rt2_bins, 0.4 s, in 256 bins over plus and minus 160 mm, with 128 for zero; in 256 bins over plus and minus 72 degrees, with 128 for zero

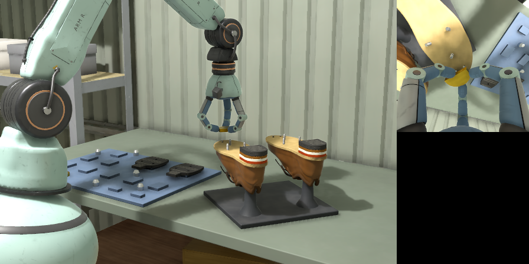R 429 -152 955, 0 0 -100, 10 100 0, 29, tips 0 -24 132, 20 9 131, -20 11 132. Base. Camera -780 -982 1295, 78 59 -23, 60 -80 -1

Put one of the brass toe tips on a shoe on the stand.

0 125 128 114 128 129 129 230 128 128 128 128 128 128 128 128 128 128 128 128
